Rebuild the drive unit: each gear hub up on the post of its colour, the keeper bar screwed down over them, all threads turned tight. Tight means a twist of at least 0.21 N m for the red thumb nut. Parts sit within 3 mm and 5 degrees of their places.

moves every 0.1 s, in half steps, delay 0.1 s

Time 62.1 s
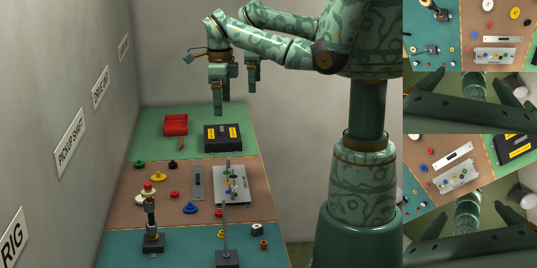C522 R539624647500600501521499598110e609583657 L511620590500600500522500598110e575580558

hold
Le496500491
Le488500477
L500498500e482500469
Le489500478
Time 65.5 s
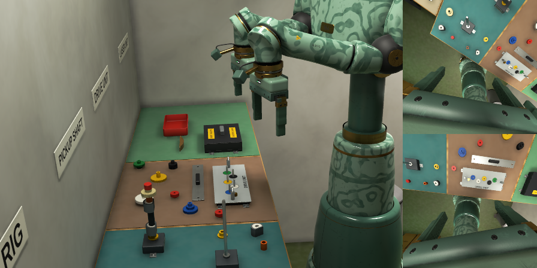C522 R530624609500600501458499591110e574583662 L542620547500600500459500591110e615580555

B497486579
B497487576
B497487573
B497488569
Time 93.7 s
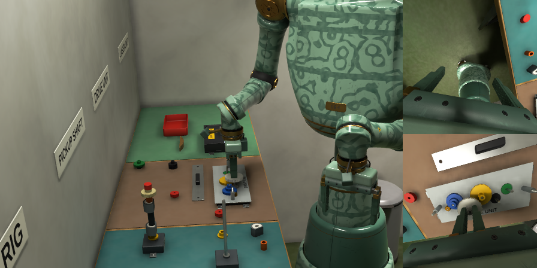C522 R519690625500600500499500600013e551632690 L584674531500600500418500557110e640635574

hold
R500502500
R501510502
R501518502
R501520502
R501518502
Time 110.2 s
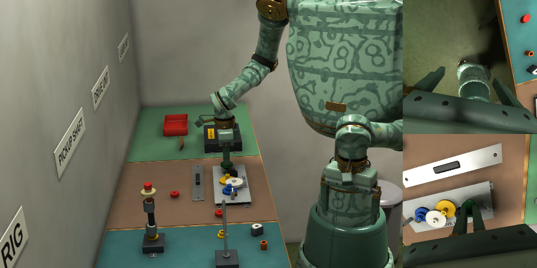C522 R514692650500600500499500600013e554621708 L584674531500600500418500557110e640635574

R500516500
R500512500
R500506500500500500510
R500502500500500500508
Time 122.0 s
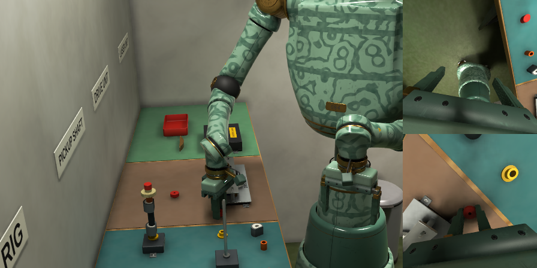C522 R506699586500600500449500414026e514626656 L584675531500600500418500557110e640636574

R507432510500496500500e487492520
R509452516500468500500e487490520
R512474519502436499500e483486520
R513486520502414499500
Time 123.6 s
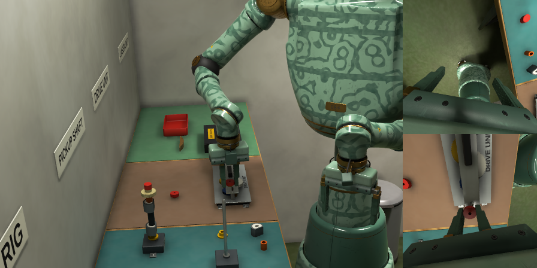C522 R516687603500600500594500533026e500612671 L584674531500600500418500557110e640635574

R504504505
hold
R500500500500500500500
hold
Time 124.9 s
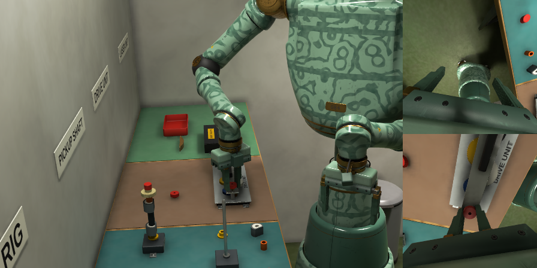C522 R517690604500600500587500549026e502614671 L584674531500600500418500557110e640636574

hold
hold
R500502500500548500500
R500502500500598500500
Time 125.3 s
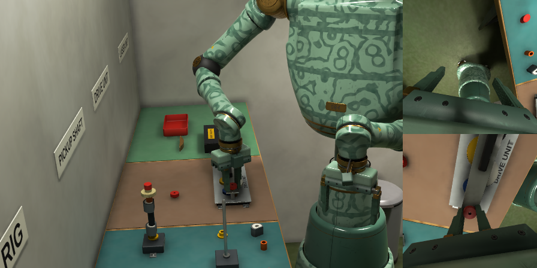C522 R517690604500600500593500536026e502614671 L584674531500600500418500557110e640636574

R500502500500614500500e522518509
R500502500500616500500
R500502500500618500500
R500502500500618500500
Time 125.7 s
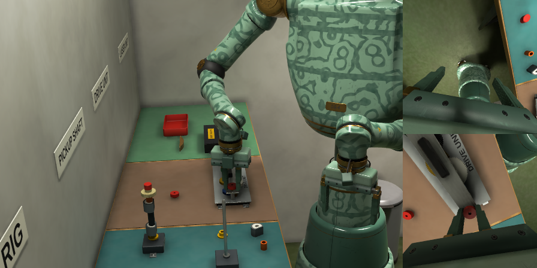C522 R517690604500600500588500452026e506618673 L584674531500600500418500557110e640635574

R500502500500618500500e529522508
R500502500500618500500
R503502500500618500500
R503502500502616499500e534524505
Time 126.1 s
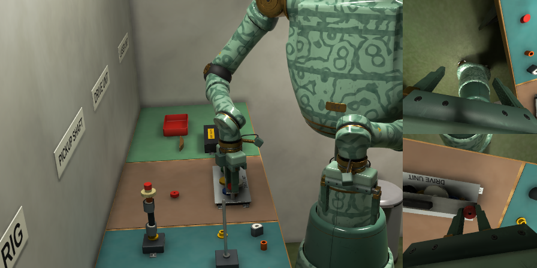C522 R517690604499600500519500402026e512622675 L584674531500600500418500557110e640635574

R503502500500616497500
R503502500500618500500
R503502500502618499500e544526499
R503502500500618497500
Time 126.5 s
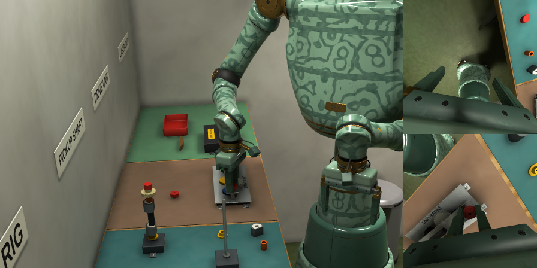C522 R517690604500600500437500423026e520627675 L584674531500600500418500557110e640636574

R504502499500618500500
R504502499502616499500e557526493
R504502499499616498500
R504502499499618498500
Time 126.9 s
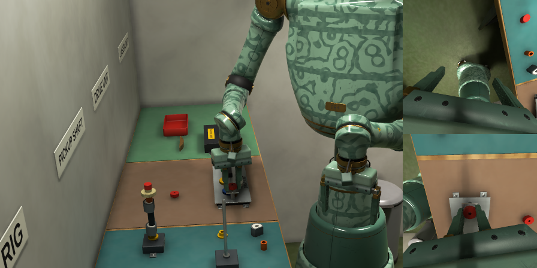C522 R516691604499600500400499499026e532633674 L584674531500600500418500557110e640635574

R505502496500618497500
R505502496499616498500e577524473
R505502496499616498500
R506502495499618498500
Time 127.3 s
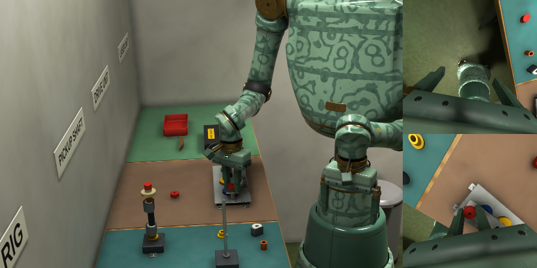C522 R516691604499600501435499576026e547637669 L584674531500600500418500557110e640636574

R505502494499618498500
R505502494498618497500
R505502494498618497500e557500460
R505502494499608498500e522498483
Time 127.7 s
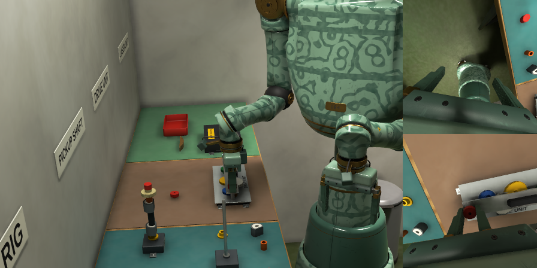C522 R516691605500600501518499598026e562639660 L584674531500600500418500557110e640635574

R505502494497568500500e503500500
R505502494497526500500e498500501
Re498500501
hold
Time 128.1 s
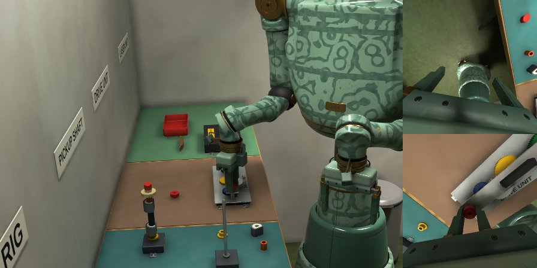C522 R516691605499600501547499588026e562638659 L584674531500600500418500557110e640635574

R505502494499492498511 L502500499
R505500496497450500500
R502496499497406500500e442498546
R498496504500386500500
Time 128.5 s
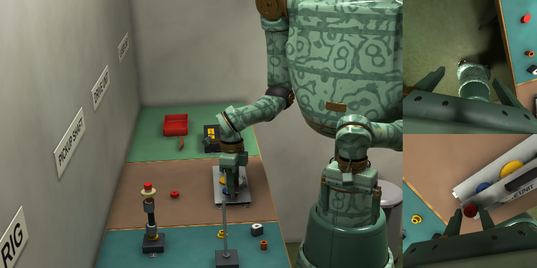C522 R517690604500600500512500599037e556638664 L584674531500600500418500557110e640635574

R498498504500382500500
R500500503499382498500
R498498501499382498500
R498498501500382500500
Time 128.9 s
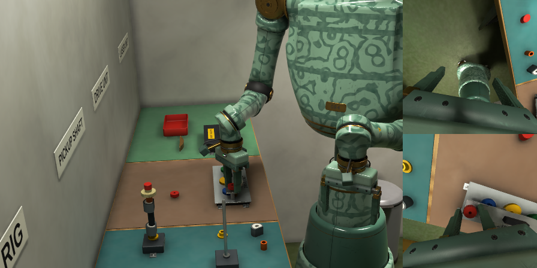C522 R517690604500600500430500571037e540635672 L584674531500600500418500557110e640635574

R500500503500382500500
R500500500499382498500
R500498500499382498500
R498498501500382500500
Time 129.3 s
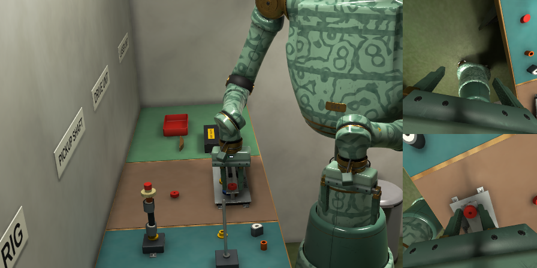C522 R517690604500600500401500490037e525630675 L584674531500600500418500557110e640635574

R498500501498382501500
R498500501499382498500
R501498502499382498500
R500498500500384500500e469480498
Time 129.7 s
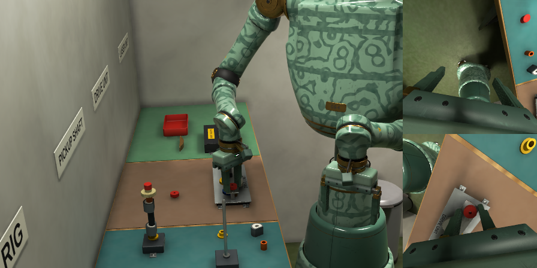C522 R517690604500600500446500416037e515624675 L584674531500600500418500557110e640635574

R500498500500384500500
R500500500500382500500
R500500500498380501500
R500498500499382498500
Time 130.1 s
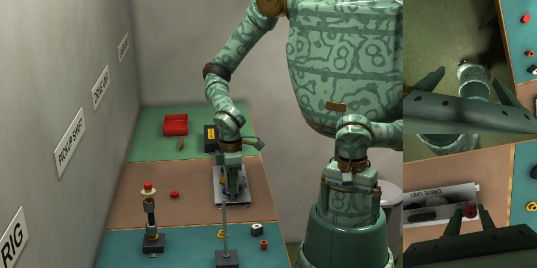C522 R517690604500600500532500405037e508619674 L584674531500600500418500557110e640635574

R498498501499382498500e479484496
R500500500500382500500
R501500502498382501500
R500498500500382500500
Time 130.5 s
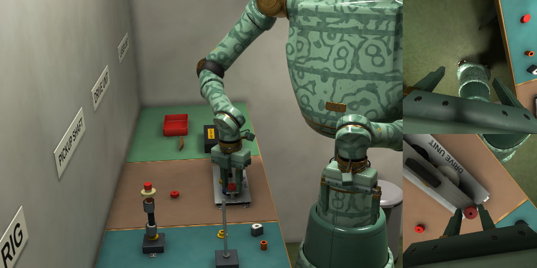C522 R517690604500600500594500466037e504616673 L584674531500600500418500557110e640635574

R500498500500398500492
R500500500499482498500
R500500500499570498463e514512509
R500500500500612500500
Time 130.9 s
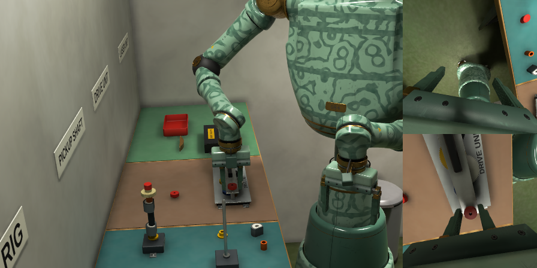C522 R517690604500600500598500482030e503615672 L584674531500600500418500557110e640635574

R501500502501620502500
R498500501501618502500
R498500501500618500500e526520508
R498500501502618499500
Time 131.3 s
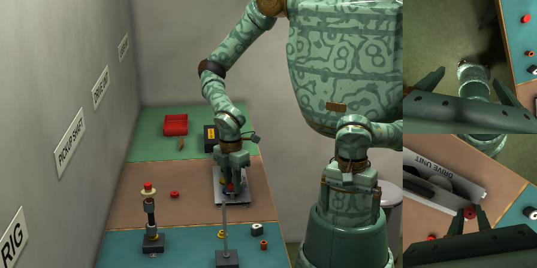C522 R517690604500600499547499412027e508619674 L584674531500600500418500557110e640635574

R497500502503618500500
R497500502503618500500e529522506
R497500502503620500500
R498500504503620500500
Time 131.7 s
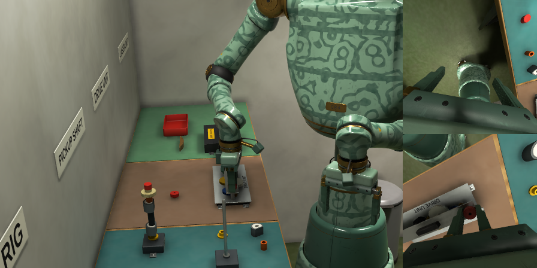C522 R517690604500600499460500408027e514623675 L584675531500600500418500557110e640636574

R498500504503618500500e538522504
R498500504502618499500
R499500506502618499500
R501500504502618499500e552526496
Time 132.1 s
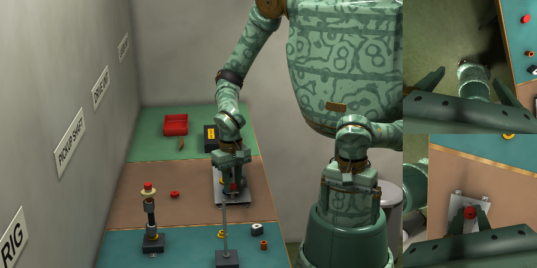C522 R517690603500600499404499474027e522628676 L584674531500600500418500557110e640635574

R501500504502618499500
R502500503502618499500
R502500503502618496500
R504500502500618497500e572526479
